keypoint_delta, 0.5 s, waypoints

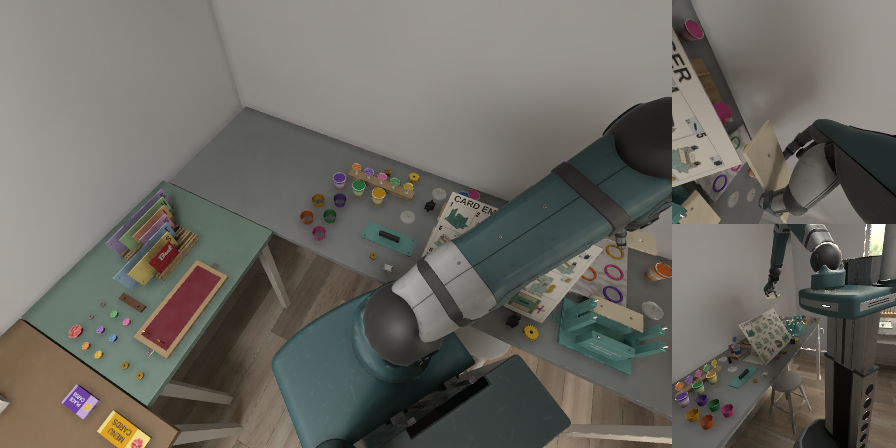R 694 656 383, 50 83 -26, 47 0 88, 34, tips 15 12 124, 15 78 125, 6 45 63. Base. Head -28 58. Camera 1873, 0 85 53, 100 0 0

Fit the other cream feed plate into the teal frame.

R500500499509500515493500488t500517498i502483497m500500500 B360498518 E502500
